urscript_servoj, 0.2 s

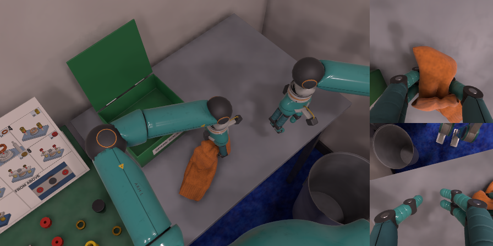R joints 119 66 -63 113 106 -100 -32, 453 -133 150, 0 2 -100, -32 95 2, 30, tips 0 -24 146, 12 23 147, -12 23 147. L joints 129 56 -93 111 -80 76 -82, 466 74 43, 3 1 -100, -96 -29 -3, 7, tips 0 17 146, 12 -6 147, -12 -6 147. Torso joints 355. Base. Camera 4 190 1042, 49 -3 -87, -17 -98 -6
servoj([2.0697, 1.1501, -1.0930, 1.9644, 1.8526, -1.7405, -0.5663]) # right
rq_move(194) # right
set_thumb([0.000, -0.024, 0.146]) # right
set_index([0.012, 0.023, 0.147]) # right
set_middle([-0.012, 0.023, 0.147]) # right
servoj([2.2477, 0.9725, -1.6157, 1.9385, -1.3931, 1.3284, -1.4369]) # left
rq_move(241) # left
set_thumb([0.000, 0.017, 0.146]) # left
set_index([0.012, -0.006, 0.147]) # left
set_middle([-0.012, -0.006, 0.147]) # left
set_torso([0.355])
set_base([0.000, 0.000, 0.0000])

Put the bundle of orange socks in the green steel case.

set_index([0.012, 0.024, 0.146]) # right
servoj([2.2246, 0.9232, -1.6217, 1.8814, -1.4161, 1.3128, -1.4475]) # left
rq_move(255) # left
set_thumb([0.000, 0.003, 0.141]) # left
set_index([0.012, 0.005, 0.143]) # left
set_middle([-0.012, 0.003, 0.142]) # left
